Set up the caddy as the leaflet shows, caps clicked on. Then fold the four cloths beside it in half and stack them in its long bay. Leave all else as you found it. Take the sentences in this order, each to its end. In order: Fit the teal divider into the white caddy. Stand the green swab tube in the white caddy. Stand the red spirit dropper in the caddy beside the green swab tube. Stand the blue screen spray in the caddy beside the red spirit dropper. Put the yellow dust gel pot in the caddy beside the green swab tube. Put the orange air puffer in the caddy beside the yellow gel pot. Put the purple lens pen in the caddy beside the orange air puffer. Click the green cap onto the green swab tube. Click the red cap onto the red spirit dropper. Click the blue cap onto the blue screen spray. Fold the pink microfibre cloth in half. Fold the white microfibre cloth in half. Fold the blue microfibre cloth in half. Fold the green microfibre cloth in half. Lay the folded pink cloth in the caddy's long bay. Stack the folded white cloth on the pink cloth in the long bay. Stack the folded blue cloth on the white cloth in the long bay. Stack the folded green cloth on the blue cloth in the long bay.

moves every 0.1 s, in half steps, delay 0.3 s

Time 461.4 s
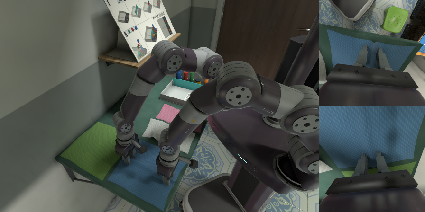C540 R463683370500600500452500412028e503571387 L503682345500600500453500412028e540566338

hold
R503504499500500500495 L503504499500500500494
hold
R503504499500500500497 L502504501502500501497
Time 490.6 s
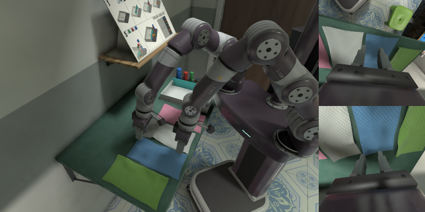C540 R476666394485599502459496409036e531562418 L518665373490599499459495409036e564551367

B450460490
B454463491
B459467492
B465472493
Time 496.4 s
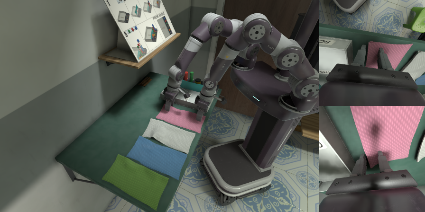C540 R509682456486599504453497412036e558572472 L549681433490599500452495412036e585562425

R499502491 L497502490
hold
hold
hold
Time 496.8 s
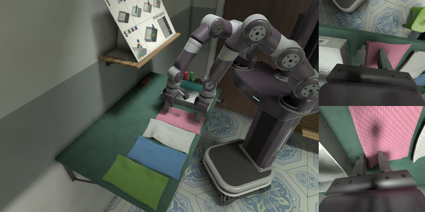C540 R508682453486599503453496412036e558573470 L548681430490599500452495412036e585562424

R499502496500500500492 L501502498500500500492
hold
R503502499500502500492 L501500498500500500492
hold
R504502501500500500492 L502502501500500500492
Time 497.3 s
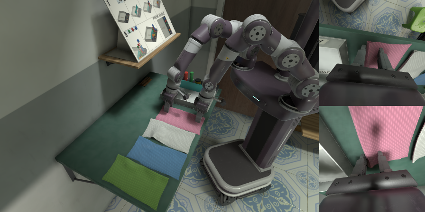C540 R507682453486599503453496412028e558573470 L548681430490599500453495412029e585562423

hold
R501502503500500500494 L504502501502500501494
hold
R502504501500500500497 L502502501500500500497
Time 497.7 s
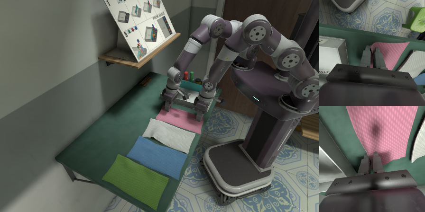C540 R508682452486599503452496412014e558573470 L548681429490599499452495412013e585562423

hold
R501504503502500501497
R503502503
L502502501500500500497
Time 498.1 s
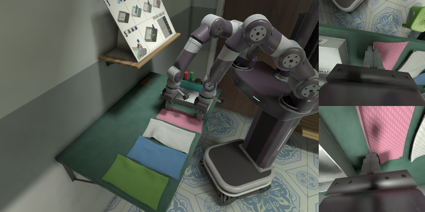C540 R508682452486599503452496412003e558573470 L548681430489599500452495412003e585562423

R501502503
R501502503501500498500
hold
hold
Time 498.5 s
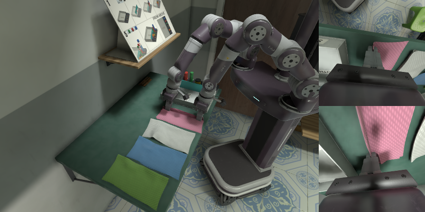C540 R508682452485599503453496412003e558573470 L548681430489599500453495412003e585562423

hold
hold
L502500501
hold
L502502501
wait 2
R502494501 L501492498501500498500
R503482499 L499482497
R501472496502500501500 L497472497503500499500
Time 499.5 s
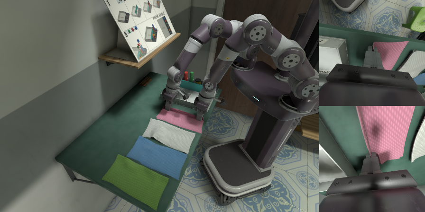C540 R508682452486599503453496412003e558573470 L548681430489599500453495412003e585562423

R501466496 L498466495
R499456496503500499500 L495456496503500499500
R497448497 L492448497
R492442497503500499500 L491442497503500499500
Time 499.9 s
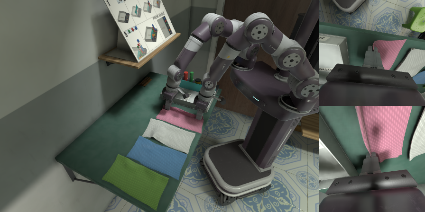C540 R507678452486599504453497412003e560570470 L547677429491600501453496412002e587559421

R492438497503500499500 L492440497
R494438498 L492440499503500499500
R493442502503500499500 L491442501
R494448506 L494446506501500498500
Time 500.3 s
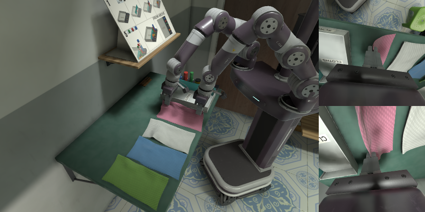C540 R506667451487599505452498412003e563565471 L545666428491600503453498412002e593553419

R495452513503500499500 L496450511501500498500
R497456520 L497456520503500499500
R500462525 L500462525
R504470531 L502470532
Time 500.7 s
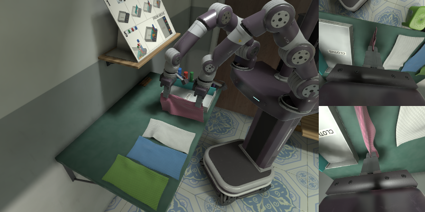C540 R504656452487599507452500412003e565561473 L543655429492600503453499412002e597549418

R508476539 L506476538
R513482543 L513480543
R518486544 L518484544
R522490548 L524490546
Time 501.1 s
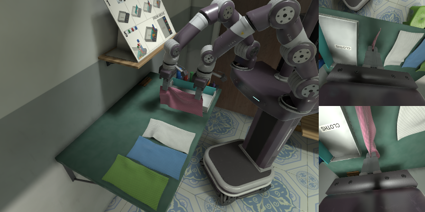C540 R504648458488599507453500412003e568556478 L543647435493600504453500412002e601546420

R525494549 L526496547
R525496545 L525498545
R522498539 L524498540
R519498530 L519498530
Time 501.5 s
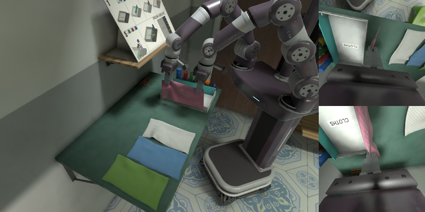C540 R508645468487599507453500412003e572551483 L547644445492600504453500412002e604545424

R516498522 L514500520
R509498511 L509500511
L505498504
hold
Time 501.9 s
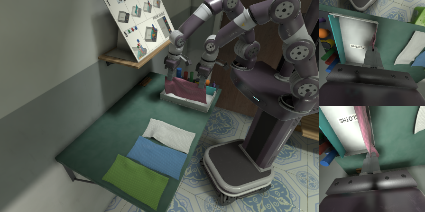C540 R511645475488599507453500412003e574549486 L550644452492600504453500412002e605545427

hold
hold
hold
hold
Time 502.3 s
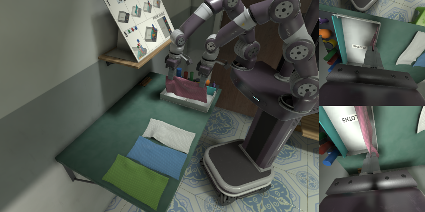C540 R512645477488599507453501412003e575548487 L551644454493600505453501412002e606545428

hold
hold
hold
hold
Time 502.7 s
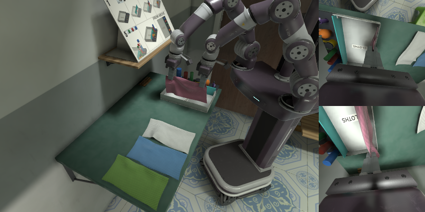C540 R512645477488599507453501412003e575548487 L551644454493600505453501412002e606545428

R504504501 L506504502
R507508505 L507508505
R508514507 L510514508
R506518508 L509518510
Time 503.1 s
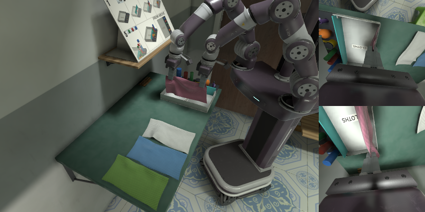C540 R512646477488599507453501412003e575548487 L551644454493600505453501412002e606545428

R506524508 L509524510
R506528506 L508528507
R507530505 L507530505
R505530504 L507530505499500502500
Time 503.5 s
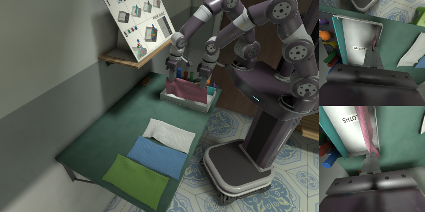C540 R513649478488599507453501412003e574549487 L553648456493600504453500412002e605546429

R506528506 L508530507
R509528511 L509530510
R510526514497500501500 L508526513497500501500
R509524516 L510524514
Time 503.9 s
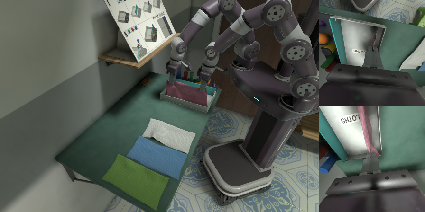C540 R514656480488599507453501412003e571551487 L554655457492600504453500412002e602548432

R511522517499500502500 L513524517
R513522517499500502500 L513524517499500502500
R513522517 L513524517497500501500
R512524519497500501500 L512524519497500501500
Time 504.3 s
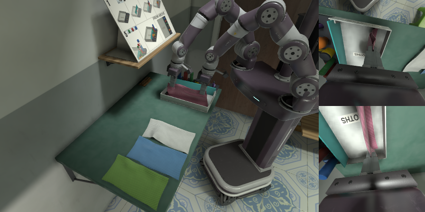C540 R516663483487599506453499412003e569554489 L556661461492600503453498412002e600552436

R512524519 L512524519
R512524519497500501500 L514524520499500502500
R512522519 L515524518497500501500
R514522520499500502500 L515522518497500501500
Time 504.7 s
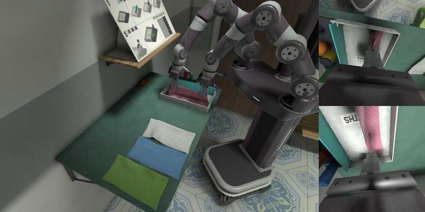C540 R518668487487599504453497412003e568555490 L557666465491600501453497412002e599555440

R514520520 L514520520499500502500
R512518519499500502500 L514520520
R512516519 L513518517
R511514517 L512516515
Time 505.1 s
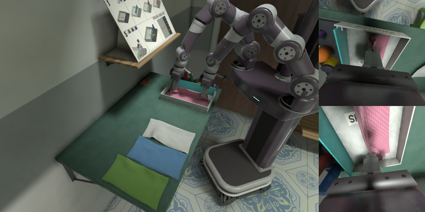C540 R521673491486599503453496412003e566557493 L560672469490600499453495412002e599558444

R510512514 L510512514
R507508511 L507508509
R504504506 L507504505
R502502501
